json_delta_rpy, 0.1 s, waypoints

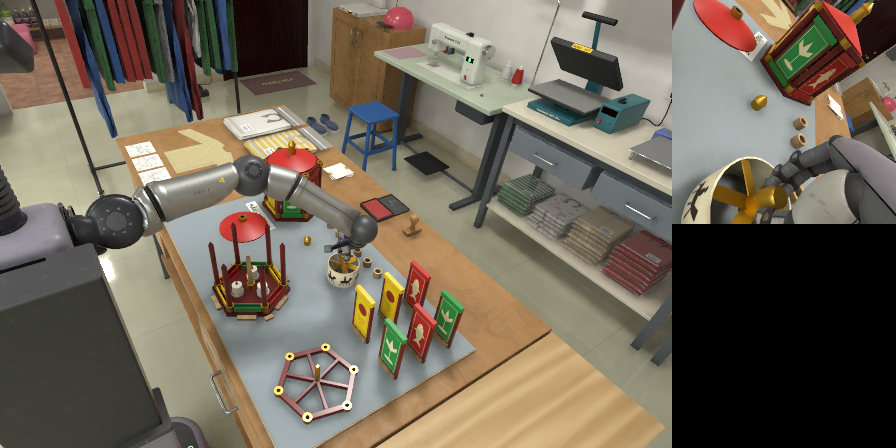R 25 -679 92, 0 0 -100, 94 -34 0, 14, tips 12 24 105, 20 50 106, 5 51 105, -8 34 53. Base. Camera -695 -153 931, 64 -44 -63, -53 -85 5

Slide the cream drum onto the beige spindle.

{"arm": {"position": {"x": 0.2, "y": 0.9, "z": 48.1}, "grip": 0.01, "thumb": {"thumb_x": 1.4, "thumb_y": 12.7, "thumb_z": -3.6}, "index": {"index_x": -2.0, "index_y": -8.8, "index_z": -2.9}, "middle": {"middle_x": 0.0, "middle_y": -4.9, "middle_z": -2.0}, "ring": {"ring_x": 0.0, "ring_y": 0.0, "ring_z": -1.7}}, "base": {"forward": 0.5, "left": 0.2, "turn_left": 0.0}}
